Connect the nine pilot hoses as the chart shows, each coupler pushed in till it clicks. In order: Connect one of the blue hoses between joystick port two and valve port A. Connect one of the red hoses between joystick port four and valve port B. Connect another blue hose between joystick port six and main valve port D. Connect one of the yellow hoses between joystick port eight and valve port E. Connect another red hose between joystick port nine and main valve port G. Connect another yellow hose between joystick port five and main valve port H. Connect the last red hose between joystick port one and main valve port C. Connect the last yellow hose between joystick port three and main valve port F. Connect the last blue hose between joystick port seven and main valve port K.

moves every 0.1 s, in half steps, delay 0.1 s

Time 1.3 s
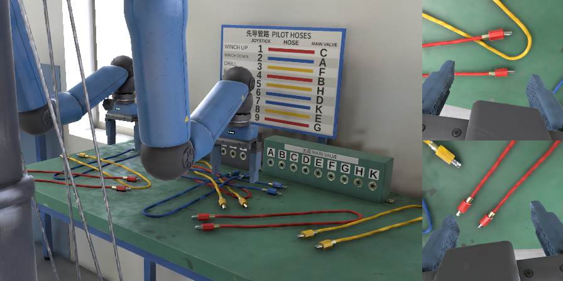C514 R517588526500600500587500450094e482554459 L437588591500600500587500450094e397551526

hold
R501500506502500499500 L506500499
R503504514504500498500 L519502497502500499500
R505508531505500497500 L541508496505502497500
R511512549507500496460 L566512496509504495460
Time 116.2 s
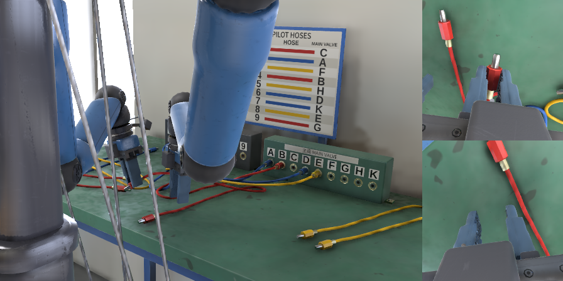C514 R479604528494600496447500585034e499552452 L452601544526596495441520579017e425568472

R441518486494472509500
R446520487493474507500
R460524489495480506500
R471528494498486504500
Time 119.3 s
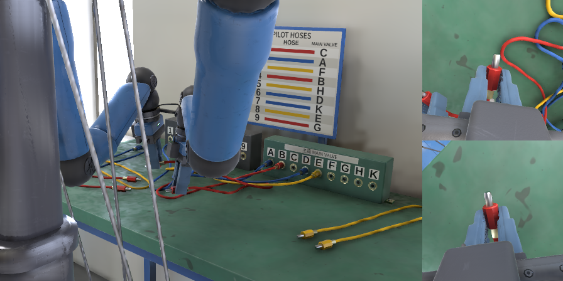C514 R486597529483598496474499596016e506553452 L467589557512599512535485592017e432566484

R574470494499570498500 L534472527518570522500
R574470494499570498500 L534476527515570521500
R577470494500570500500 L533482526511568522500
R578470496500570500500 L533488526505568521500
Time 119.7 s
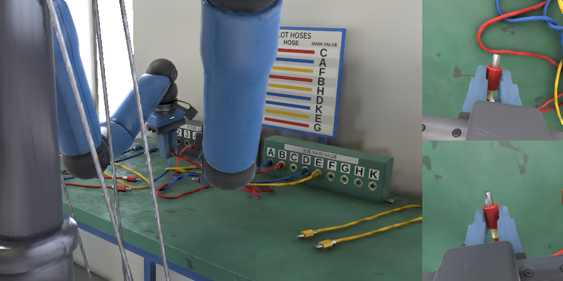C514 R503590528483598505527499596016e512556447 L475584563504598520579485559017e439564490

R577470494499568498500 L535492524501568519500
R577474494499568498500 L536496523497568517500
R577480494500570500500 L536498523496568515500
R579488493500570500500 L536498523494566512500
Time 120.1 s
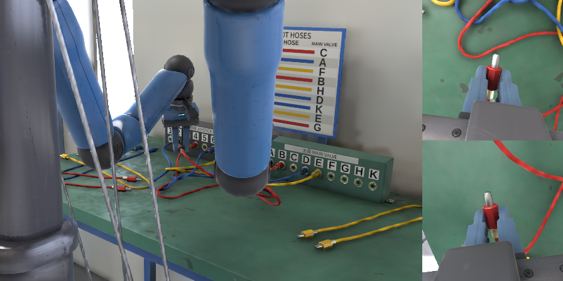C514 R521584526488598513572500569016e518557445 L483583568500598519599498511017e445560498

R579494493500570500500 L536498523493566507500
R579496493500570500500 L536496523497566502500
R577498491499570498500 L535496522502564499500
R577498491499570498500 L529496516502552496500
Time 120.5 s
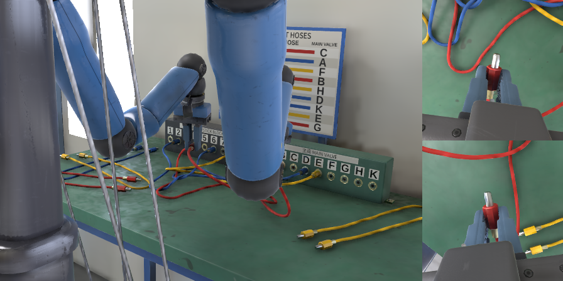C514 R539583525496598517598500522016e522557444 L491582574504599515592502461017e449556504

R579498490500570500500 L521496512504538495500
R579498490500568500500 L512496506502522496500
R577498491499566498500 L504498502
R566498492500558500500 L501500502500502500500
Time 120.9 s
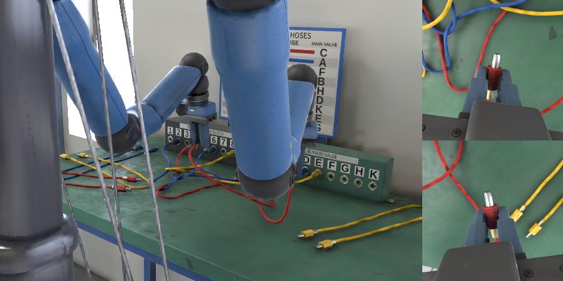C514 R556583523505598517595500469016e528555444 L495582576510598515580500440017e449555505

R551498493500548500500 L500500500
R534498496499532498500
R518498497499516498500
R506498498500506500500
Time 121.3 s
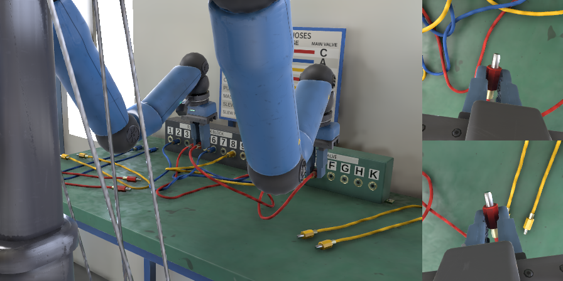C514 R566583522510599514581500441016e530554446 L495582576510598515580500440017e449555505

hold
hold
hold
B501501500
B505502500
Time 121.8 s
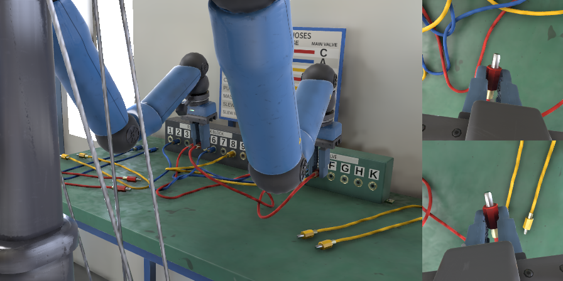C514 R567583522510599514580500440016e530554446 L495582576510598515580500440017e449555506

R500500500 B510503500
B515503500
B519504499
B523506499
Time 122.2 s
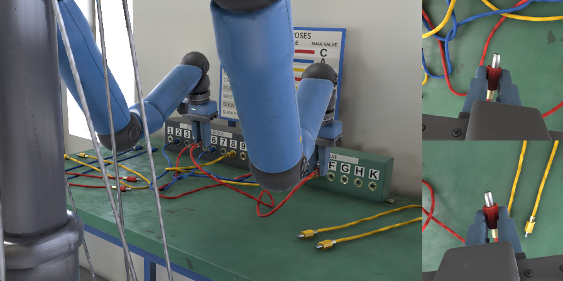C514 R568582526510598514580500440016e533554451 L497582581511598515580500440017e452555511

B526507499
B529507500
B530507500
B531507499
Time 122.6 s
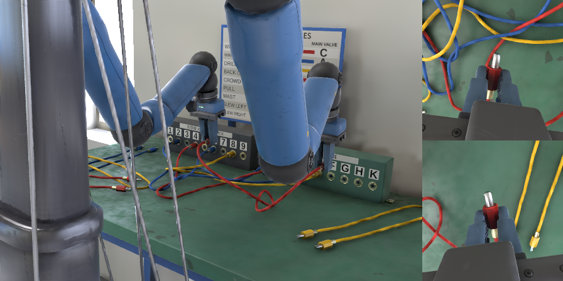C514 R574583537510599514580500440016e538554463 L502582592510598515580500440017e457555523

B531508499
B531508499
B529507499
B526506499
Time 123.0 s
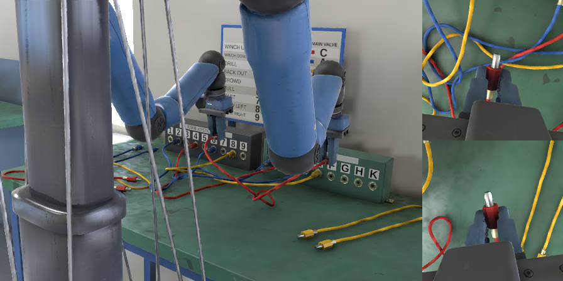C514 R580583550510599514580500440016e544554476 L508582605510598514580500439017e463555536

B523506500
B520505500
B516504499
B511502499
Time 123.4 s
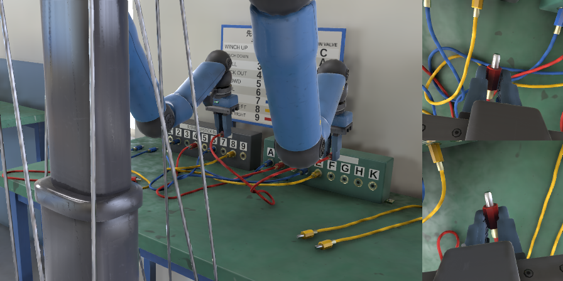C514 R584583560510599514580500439016e547554484 L513582615510598514579500439017e467555545

B506501500
hold
hold
hold
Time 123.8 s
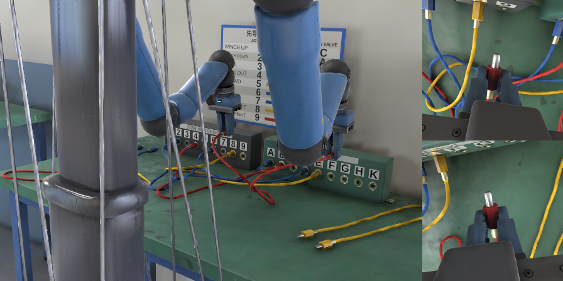C514 R585583562510599514580500439016e548554486 L514582617510598514579500439017e468555546

hold
hold
hold
R504506502 L504506502
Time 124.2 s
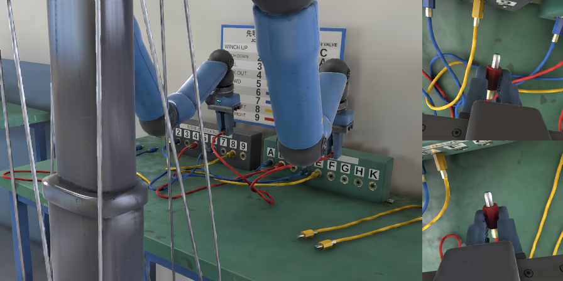C514 R585583561510599514580500439016e548554486 L514582616511598514579500439017e468555546

R505516504 L506516505
R513532511 L511532512
R519546519 L519546519
R522560526 L524560527
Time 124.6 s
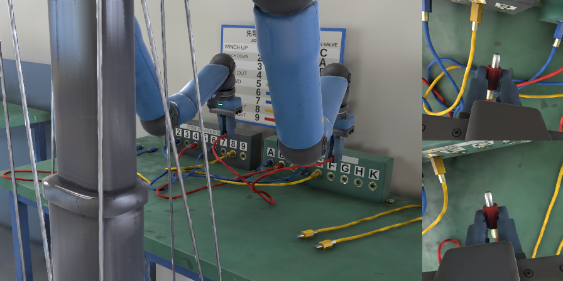C514 R587588563510599513580500439016e549553486 L516588618510598514579500439017e468555547

R522568531 L525568531
R521564529 L521564529
R518552524 L518552524
R513532515 L512532516
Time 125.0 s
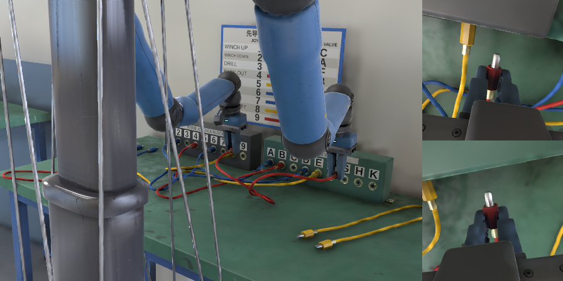C514 R592603570510599513580500439016e552550490 L521602625510598514579500439017e471552551

R506518505 L508516507
R501506502 L503506500
R500500500
hold
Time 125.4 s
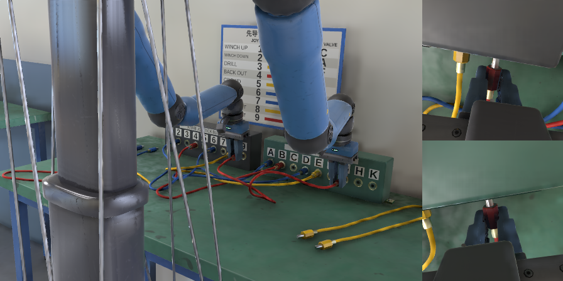C514 R593606571510599514580500439016e552549491 L522606626510598514579500439017e472551551

hold
hold
hold
hold
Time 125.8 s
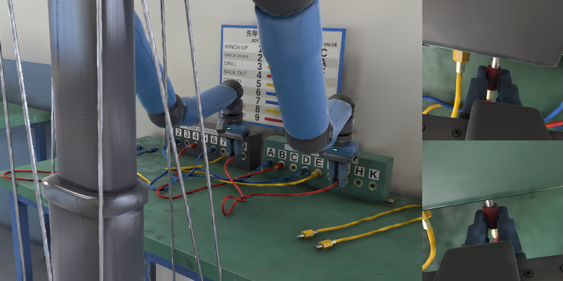C514 R593606571510599514580500439016e552549491 L522606627510598514579500439017e472551551

R500498497
L499498498
hold
hold
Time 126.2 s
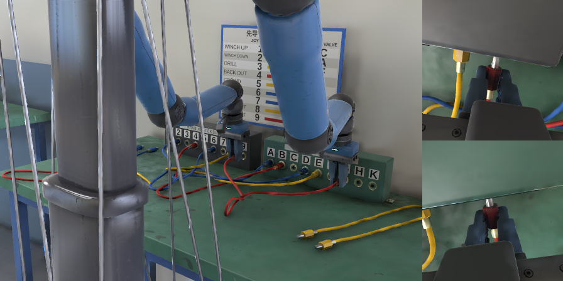C514 R593606571510599514580500439016e552549491 L522606626510598514579500439017e472551551

L500498500
hold
R500500500 L503500500500502500500
R501500502 L505502504
R504500505 L506504505
R506500508 L508504507
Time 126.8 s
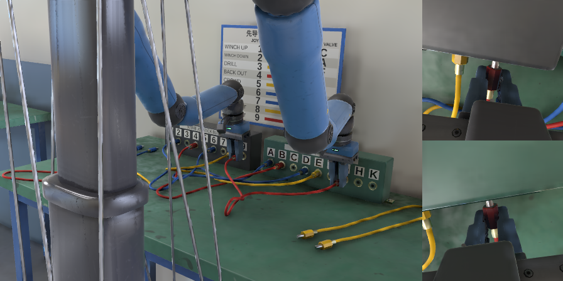C514 R594606572510599514580500439016e553549492 L523606627511598514579500439017e472550552

R507500510 L507500510
R508498511 L508498511
R508498511 L508500511
R509500509 L507500510
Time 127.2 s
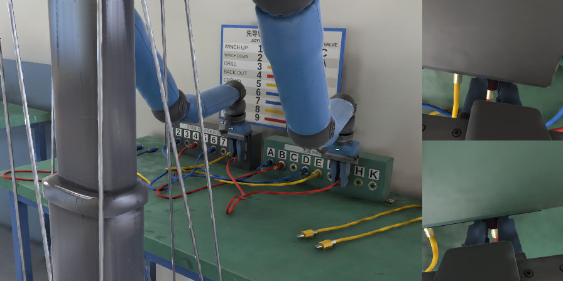C514 R595607574510599513579500439016e554546494 L525607629510598514579500439017e474548555

R506498508 L506498508
R507498510 L507498510
R507498510 L507498510
hold
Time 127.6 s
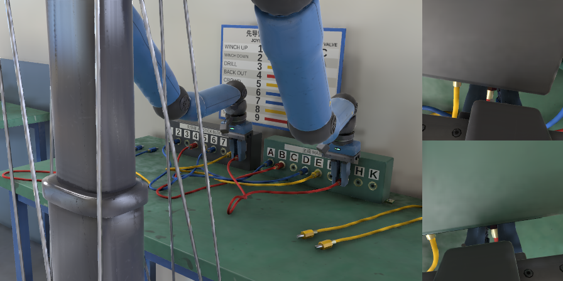C514 R596607574510599513580500439016e555545496 L525607630510599514579500439017e475546556

hold
hold
R506498508
hold
R507498510 L506498508
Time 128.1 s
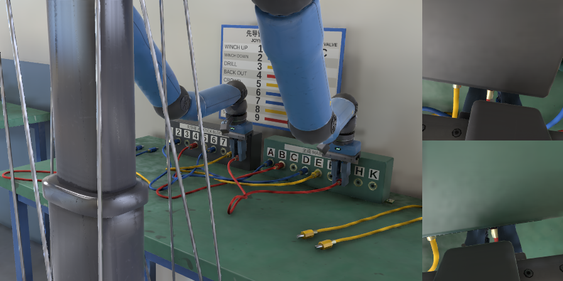C514 R596607575510599513580500439016e555545496 L525607630510599514579500439017e475546556

R508498511 L509498509
R512500516503502498500 L513498515503500498500
R516500523 L518500521
R521500529505500496500 L523500528505502496500
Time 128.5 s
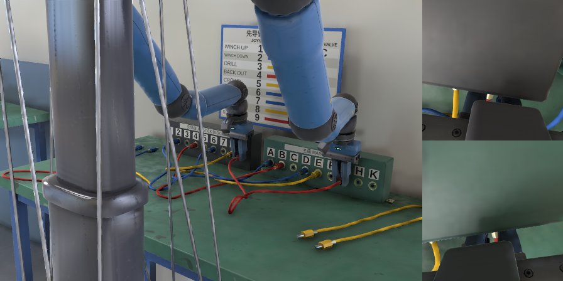C514 R596607575510599512579500439016e556543498 L526607631510599514579501439017e476544558

R529502536 L528502534
R531502539 L530502538
R528502539 L527502534
R526502536505500496500 L527502534505500496500
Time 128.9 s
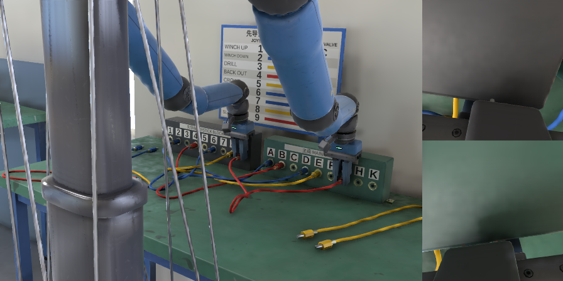C514 R597607576509599512579500439016e558539501 L526607632510599513579501439017e478541560

R524502532503500498500 L525500531503500498500
R519500526 L520500525
R512500516 L512500516
R506500508 L506498508
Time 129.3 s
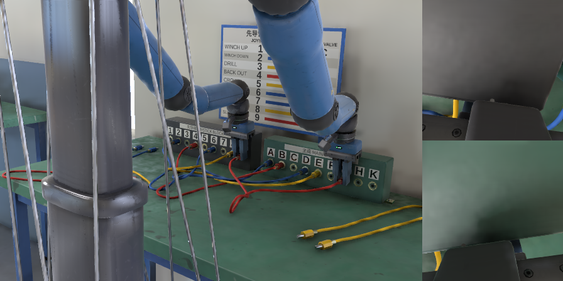C514 R597607576509599511579499439016e557540500 L526607632509599512579501439017e478542559

R501498502506500498500 L501498502
R498498497 L500498497
R498498497 L499498496
hold
